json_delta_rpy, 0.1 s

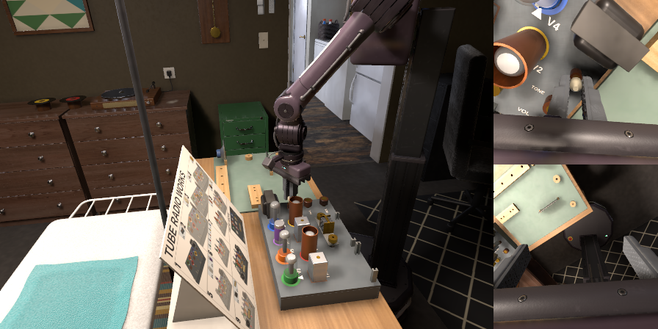R 436 88 574, 0 0 -100, 0 -100 0, 110. L 228 508 86, -1 0 -100, 85 -53 0, 13. Base. Camera 41 1250 595, 35 -81 -46, -93 -38 -5

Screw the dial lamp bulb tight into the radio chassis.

{"left": {"position": {"x": 0.2, "y": 0.0, "z": -2.5}, "rotation": {"roll": -0.1, "pitch": -0.2, "yaw": -1.0}, "grip": 0.11}}
